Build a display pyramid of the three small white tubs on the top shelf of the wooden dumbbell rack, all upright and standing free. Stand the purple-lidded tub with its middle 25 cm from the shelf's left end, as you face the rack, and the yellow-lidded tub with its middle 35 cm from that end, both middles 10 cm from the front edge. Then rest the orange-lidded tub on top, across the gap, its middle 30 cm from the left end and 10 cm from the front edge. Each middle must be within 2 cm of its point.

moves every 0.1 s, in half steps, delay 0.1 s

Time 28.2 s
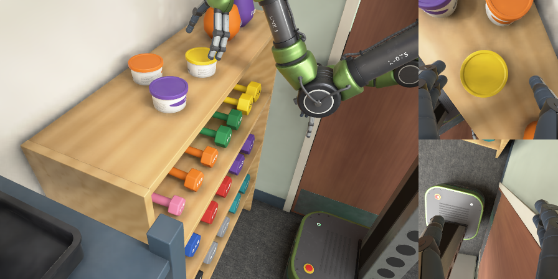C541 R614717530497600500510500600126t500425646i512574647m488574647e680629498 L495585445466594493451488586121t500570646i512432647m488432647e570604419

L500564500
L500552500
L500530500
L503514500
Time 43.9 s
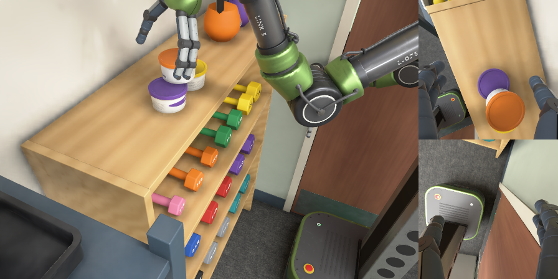C541 R614717530497600500510500600126t500425646i512574647m488574647e680629498 L475567388465593485433487573122t500570646i512431646m488431647e554589390

L488486436499490501500
L495490463499494501500
hold
hold
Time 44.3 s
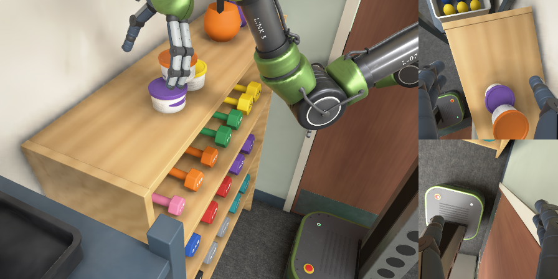C541 R614717530497600500510500600126t500425646i512574647m488574647e680629498 L473565380466593483430487570122t500570646i512431646m488431647e553587386

hold
hold
hold
hold
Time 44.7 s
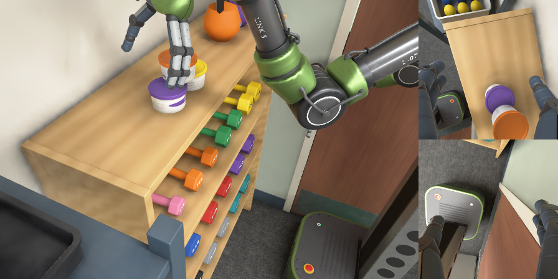C541 R614717530497600500510500600126t500425646i512574647m488574647e680629498 L473565380466592483429487570122t500570646i512431646m488431647e553586385

L503498503
hold
hold
hold
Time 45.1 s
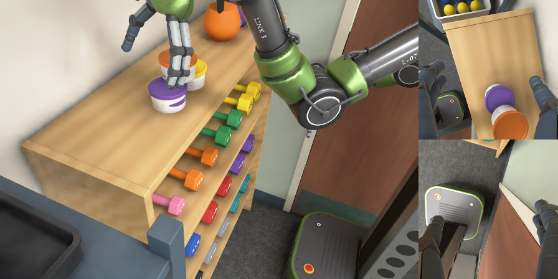C541 R614717530497600500510500600126t500425646i512574647m488574647e680629498 L473565380466592483429487570122t500570646i512431646m488431647e553586386

hold
hold
hold
hold
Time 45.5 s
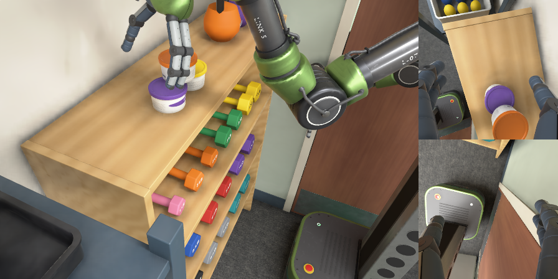C541 R614717530497600500510500600126t500425646i512574647m488574647e680629498 L473565380466592483429487570122t500570646i512431646m488431647e553586386

done
